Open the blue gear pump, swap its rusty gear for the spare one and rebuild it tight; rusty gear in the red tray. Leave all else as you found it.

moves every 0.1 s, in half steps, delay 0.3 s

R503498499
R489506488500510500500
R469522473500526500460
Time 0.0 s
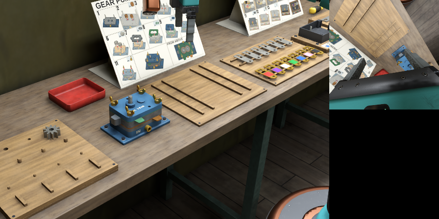C532 R520643588500600500524500403110

R442544453500548500460
R420562437500566500460
R407572426500578500460
R402576421500582500466
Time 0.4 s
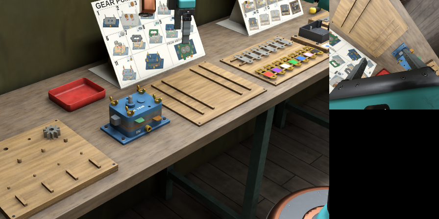C532 R515647585500600500511500401080

R405572424499578502500
R414566429501572503500
R434550444501558503500
R456534462499540502500
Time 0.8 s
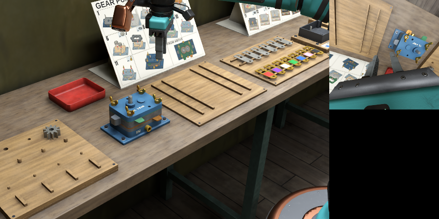C532 R498660572501600500466500406032

R475516479500522500500
hold
R497500495
hold
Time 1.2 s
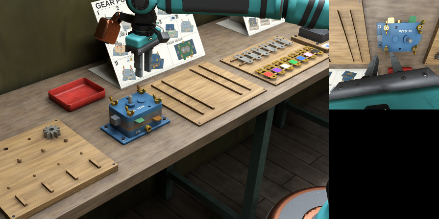C532 R489667565500600500441500419032

R503498499499500502500
hold
hold
R503524499
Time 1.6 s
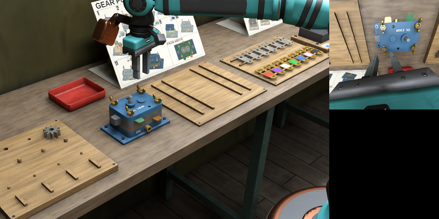C532 R489667564501600500440501420032

R503552499
R503574499
R501576498
R503554497
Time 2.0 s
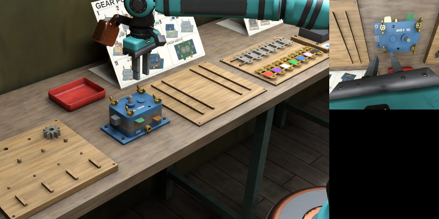C532 R488670564500600500440500420032

hold
hold
R503498499
hold
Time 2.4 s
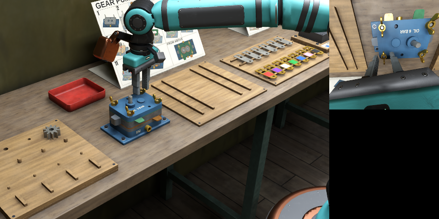C532 R488681564500600500440500420032

R503498499500500500468
R503496499
hold
hold
hold
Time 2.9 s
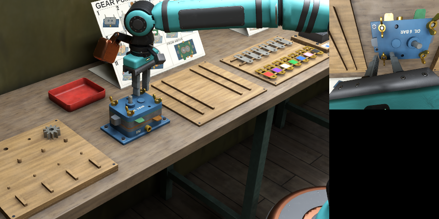C532 R488682564500600500440500420016

hold
R503496499500484500500
R503496499500464500500
R501496498500432500500
R501496498500404500500
R501496498500386500500
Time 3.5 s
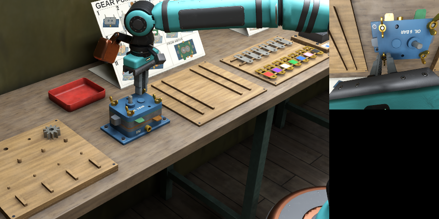C532 R489682564500600500442500419014

R501496498499384502524
R501488498499416502500
R503482499
R503484505
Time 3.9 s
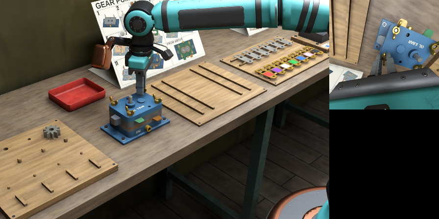C532 R489682564500600500495500400015

R504488514
R518494523
R531496532500500500500
R527496539
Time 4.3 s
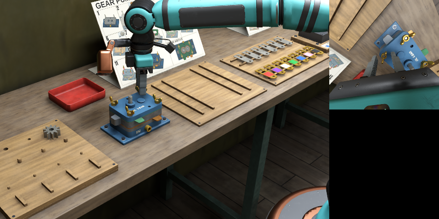C532 R488680564500600500523500403038

R509496543
R478496533
R458496519
R446498497
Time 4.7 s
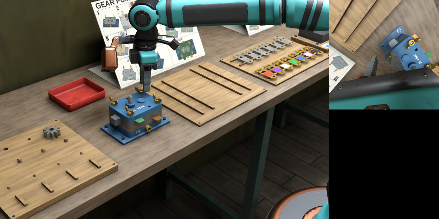C532 R492680569500600500523500403038

R449498476
R469498462
R496496454
R529494463
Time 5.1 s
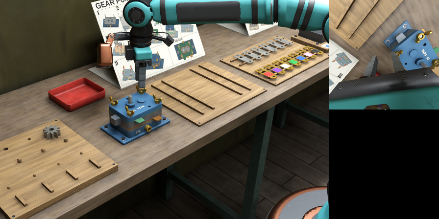C532 R486679573500600500523500403038

R549494479
R560496503
R554496522
R534496537
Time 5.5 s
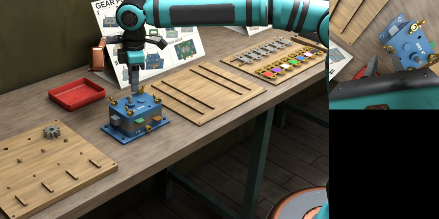C532 R483679567500600500523500403038

R505498542
R475498532
R454498518
R445498494
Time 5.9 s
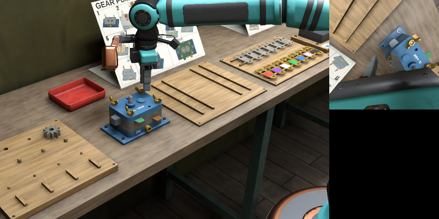C532 R492679570500600500523500403038

R450496473
R474496459
R503496454
R532494467
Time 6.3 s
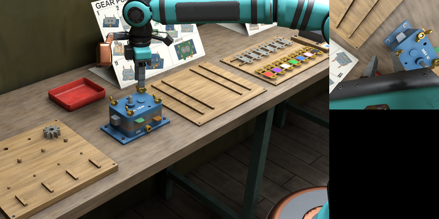C532 R484679573500600500523500403038

R553496482
R559496505
R552496526
R527496539
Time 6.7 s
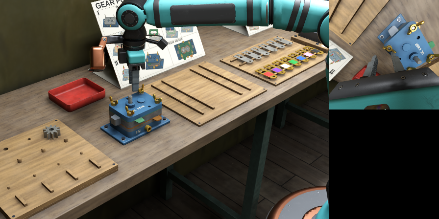C532 R484679567500600500523500403038

R500498542
R471498528
R451498513
R446498490
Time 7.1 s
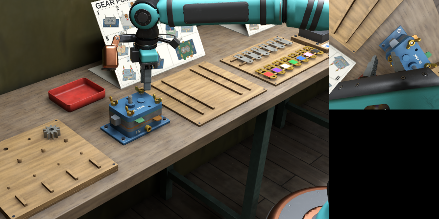C532 R492679570500600500523500403039

R453496471
R478496459
R507494456
R536494468
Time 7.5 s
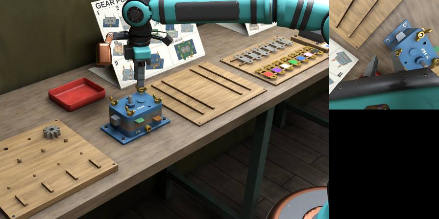C532 R485679573500600500523500403038

R554496484
R558496509
R550496527
R525496540
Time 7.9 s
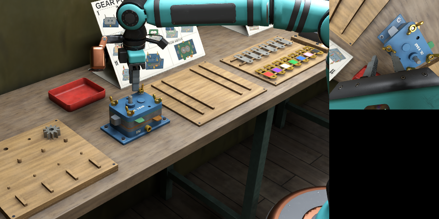C532 R484679567500600500523500403038

R497498541
R468498527
R450498511
R445498488
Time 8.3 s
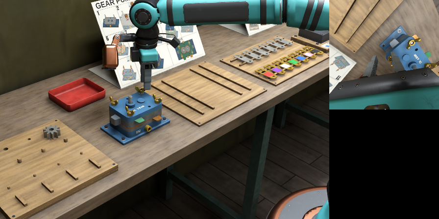C532 R492678570500600500523500403039

R453496471
R472482471
R492468478
R527470471
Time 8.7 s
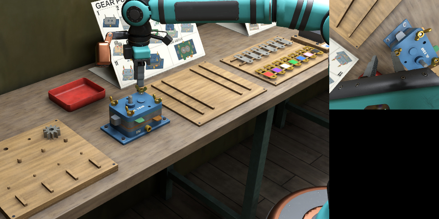C532 R485678573500600500523500403038

R553482461
R551490462
R531494477
hold
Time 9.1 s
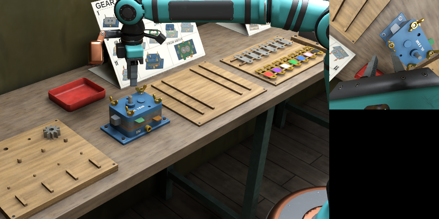C532 R482675569500600500523500403038

hold
hold
hold
hold
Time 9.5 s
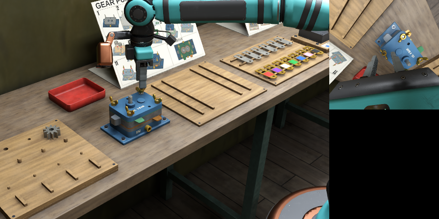C532 R488675564500600500523500403038

R503496499
R505494497
hold
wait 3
R501510498500500500496
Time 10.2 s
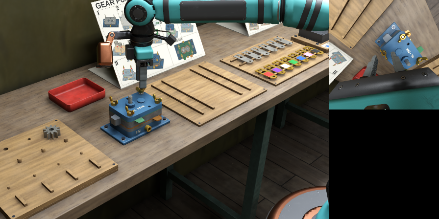C532 R489674564500600500523500403038

R500522500
R500532500
R502532501
R503522499
hold
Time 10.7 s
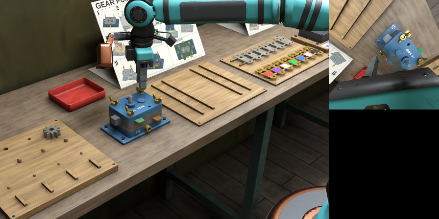C532 R488677564500600500523500403034

hold
hold
R503498499500500500466
hold
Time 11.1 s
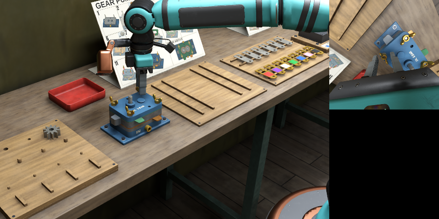C532 R488680564500600500523500403034

hold
hold
hold
hold
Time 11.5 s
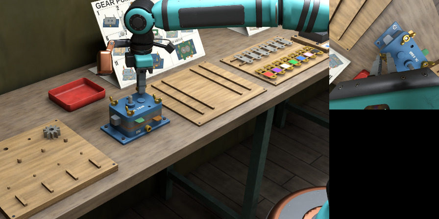C532 R488681564500600500523500403015

R503498499500476500500
R503498499500432500500
R503498499500394500500
R503498499500372500500
R503498499500366500500
R503498499500362500500
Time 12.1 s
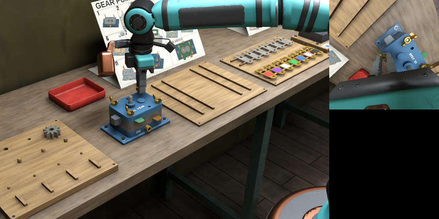C532 R488681564500600500536500407014

R503498499500362500500
R503498499500362500500
R503498499500364500500
R503498499500364500500
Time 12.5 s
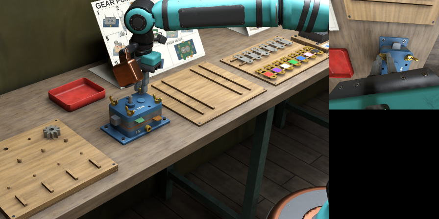C532 R488681564500600500591500459014

R501498498500362500500
R501498498500362500500
R501496498500386500500
R503490499502430501500
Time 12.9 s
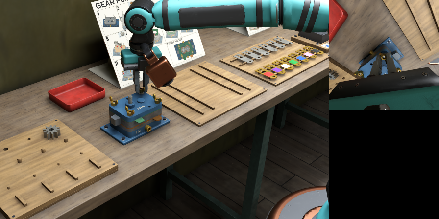C532 R489680564500600500589500546014

R503488499
hold
hold
hold
